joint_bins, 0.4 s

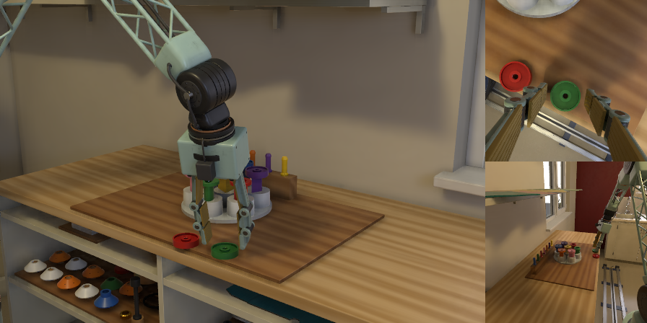R joints 76 36 99 20 48 -110, 305 -727 936, 24 9 -97, 35 -94 0, 72. Torso joints 43. Base. Camera -573 -1493 1423, 75 61 -27, 63 -78 0

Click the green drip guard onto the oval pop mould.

128 131 130 129 124 126 104 128 128 128 128
